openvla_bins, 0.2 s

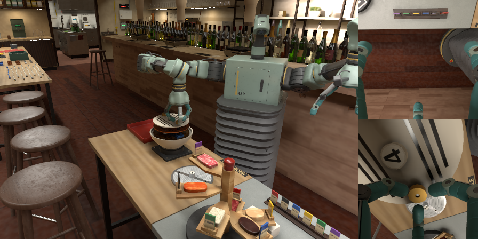R -3 12 1179, 0 93 37, 92 15 -35, 34, tips 0 -25 133, 22 12 133, -21 12 133. L 482 -11 756, 0 93 37, -89 -18 42, 142, tips 0 82 147, 71 -41 147, -71 -41 147. Base. Camera 1411, 0 -93 -37

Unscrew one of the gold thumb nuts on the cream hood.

127 131 129 127 214 163 44 128 132 128 125 126 128 131 127 128 128 128 128 128 128 128 255 128 128 128 128 128 128 128 128 128 128 128 128
